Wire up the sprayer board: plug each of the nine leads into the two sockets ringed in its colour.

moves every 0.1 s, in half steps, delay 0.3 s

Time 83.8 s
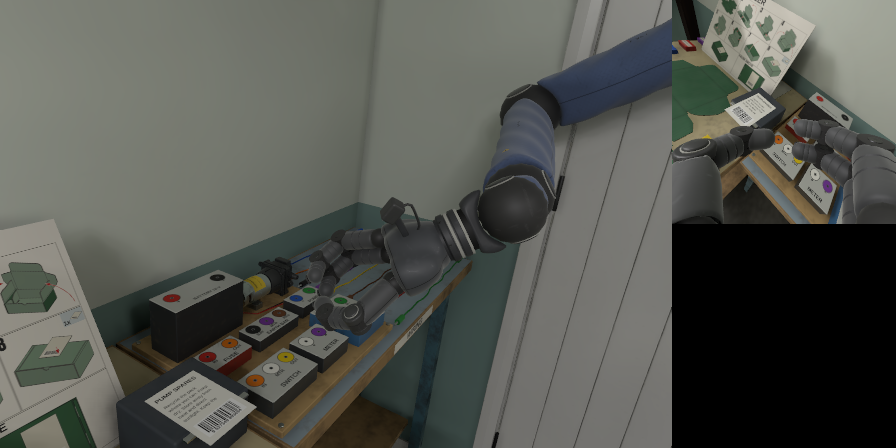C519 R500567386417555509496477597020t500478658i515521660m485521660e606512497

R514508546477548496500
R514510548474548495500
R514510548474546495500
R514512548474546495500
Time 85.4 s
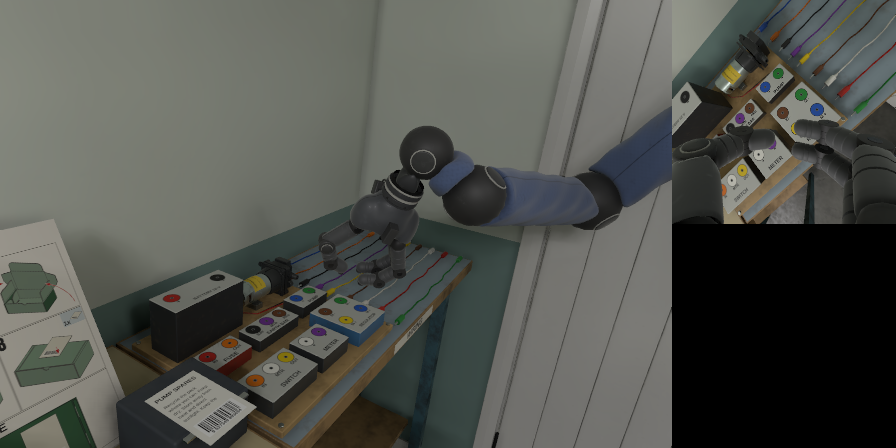C519 R514582438470591528595528514020t500478658i515521660m485521660e638550478

R548532574474544499500
R552540572476544499500
R548540556482536498500
R536534537488526496500
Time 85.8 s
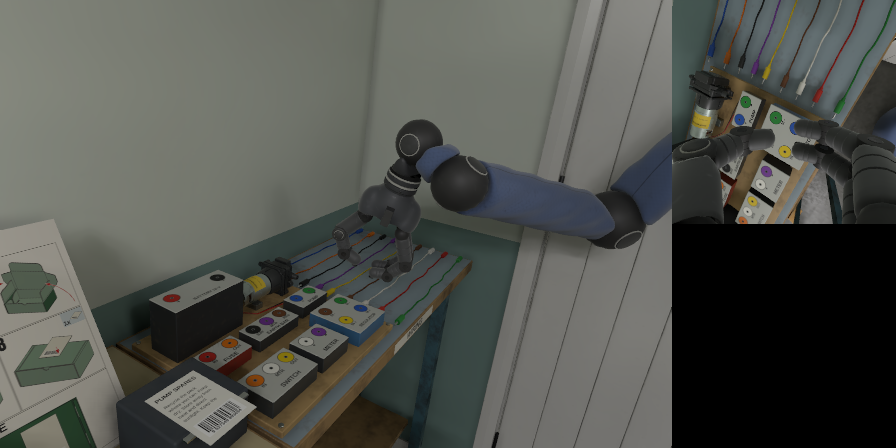C519 R522587455477596516593526476020t500478658i515521660m485521660e649558472

R520536518492514490500
R507544506496504484500
R499548498497500482500
R497542499496500484500
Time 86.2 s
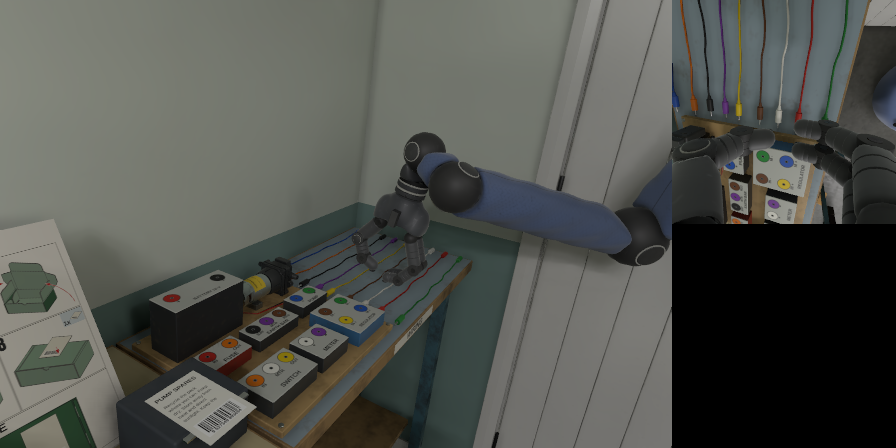C519 R532596467481598505583518448020t500478658i515521660m485521660e657563466

R499522498499500492500
R503504497
R504496499500500500500
hold
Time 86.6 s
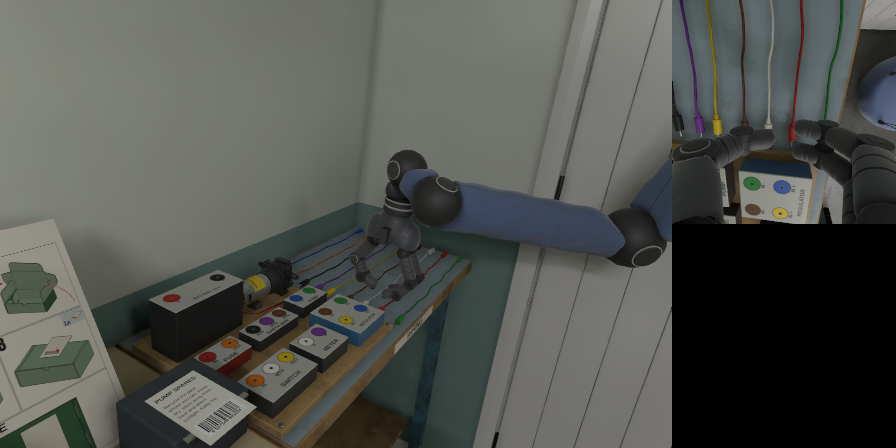C519 R533606468494600502584506446020t500478658i515521660m485521660e653563464

R501496497499500498500t500501500
R500496496493502492500t500504499i500497499m500497499e483498489
R502498495486502486500t500502500i500498500m500498500e479502474
R510506487491498493500t500504499i500497499m500497499
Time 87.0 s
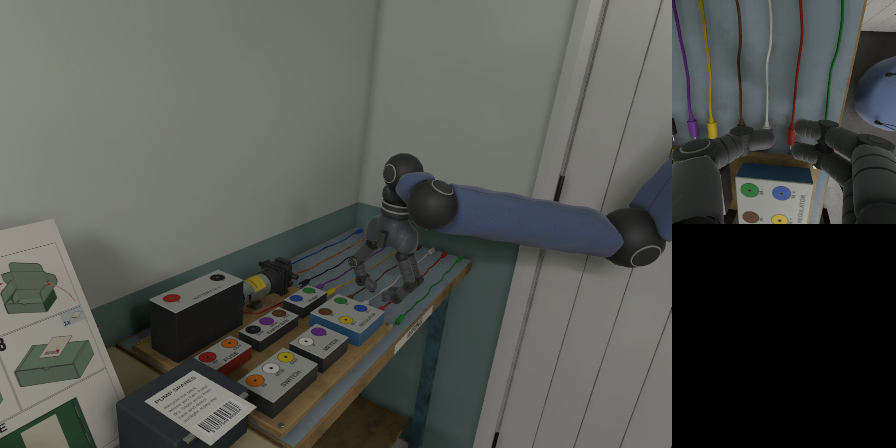C519 R533607468495600501584505446020t500478658i515521660m485521660e653563464

R515512483499500503500t500499500i500500501m500500501
R514514486506518504500t500499501
R508512493509534501500
R503510497506530500500
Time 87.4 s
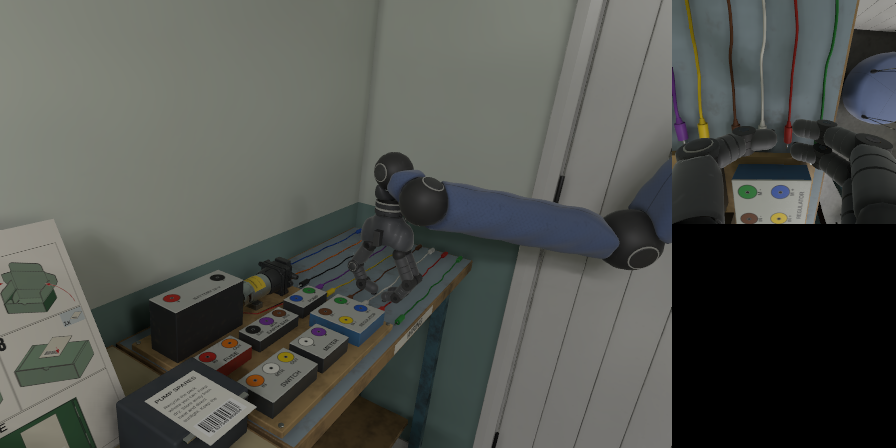C519 R534608467501600495584496446015t500481658i515519660m485519660e651563460

R499508496504518499500i500500499m500500499
R499512498502508499500
R501516497
R503514497
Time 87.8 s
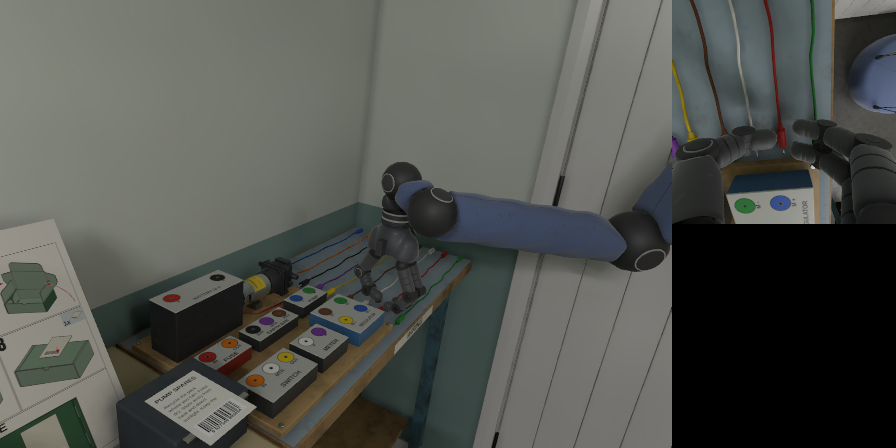C519 R536612465499600499573500432016t500480659i515519661m485519661e653564461

R503510497
Rm500500501
Ri500500501
hold
